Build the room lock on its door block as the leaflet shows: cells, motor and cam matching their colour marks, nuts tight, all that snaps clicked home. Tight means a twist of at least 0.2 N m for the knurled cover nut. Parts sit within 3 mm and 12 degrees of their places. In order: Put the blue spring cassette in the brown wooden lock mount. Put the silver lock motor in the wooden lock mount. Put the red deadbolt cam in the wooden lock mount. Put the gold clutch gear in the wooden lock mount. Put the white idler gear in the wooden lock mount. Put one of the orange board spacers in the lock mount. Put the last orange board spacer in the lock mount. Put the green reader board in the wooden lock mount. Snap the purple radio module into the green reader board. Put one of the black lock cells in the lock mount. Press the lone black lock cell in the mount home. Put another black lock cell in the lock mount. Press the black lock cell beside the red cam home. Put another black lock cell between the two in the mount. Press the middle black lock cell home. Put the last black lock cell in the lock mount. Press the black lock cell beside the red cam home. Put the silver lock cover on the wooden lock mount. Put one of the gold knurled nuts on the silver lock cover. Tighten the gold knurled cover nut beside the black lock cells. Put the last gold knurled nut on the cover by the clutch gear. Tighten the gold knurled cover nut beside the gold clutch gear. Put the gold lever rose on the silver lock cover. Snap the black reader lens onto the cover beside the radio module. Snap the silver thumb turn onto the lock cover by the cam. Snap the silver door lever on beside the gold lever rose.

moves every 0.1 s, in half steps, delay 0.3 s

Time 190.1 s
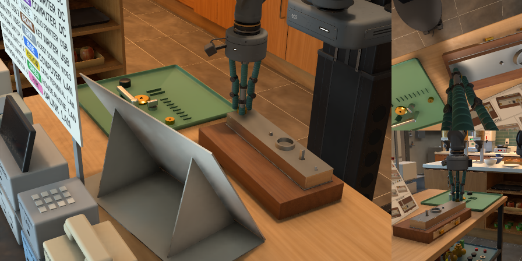C530 R533664573500600500581500441023e557540593

hold
hold
hold
R500498500
R496486502
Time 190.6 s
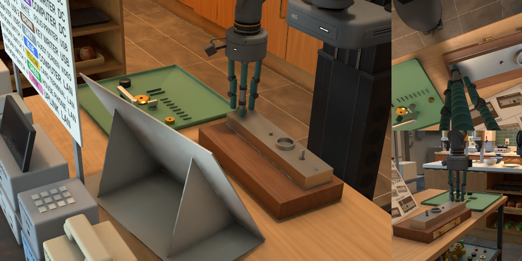C530 R533664573500600500580500441037e557540593

R488472504500496500500
R466466514500482500500
R442468525500468500500
R421478534501456498500
R410488539501444498500
R408496540500436500500
